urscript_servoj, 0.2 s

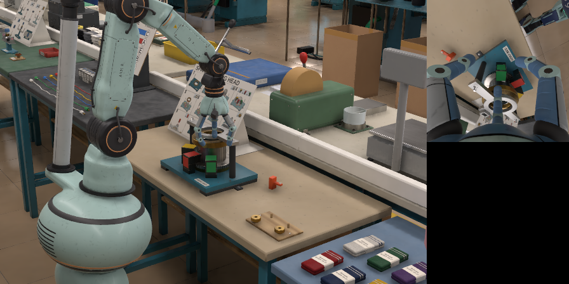R joints 7 -4 128 2 47 -121, 321 -38 196, 1 1 -100, -39 92 0, 78, tips 0 -52 147, 37 21 147, -40 23 147. Torso joints 260. Base. Camera -891 -1615 937, 57 74 -35, 79 -61 0
servoj([0.1239, -0.0640, 2.2290, 0.0351, 0.8170, -2.1142])
rq_move(114)
set_thumb([0.000, -0.052, 0.147])
set_index([0.037, 0.021, 0.147])
set_middle([-0.040, 0.023, 0.147])
set_torso([0.260])
set_base([0.000, 0.000, 0.0000])

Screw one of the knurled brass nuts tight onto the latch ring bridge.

servoj([0.2956, -0.0386, 2.2766, 0.0649, 0.7545, -2.2815])
rq_move(149)
set_thumb([0.000, -0.043, 0.147])
set_index([0.027, 0.016, 0.147])
set_middle([-0.029, 0.017, 0.147])
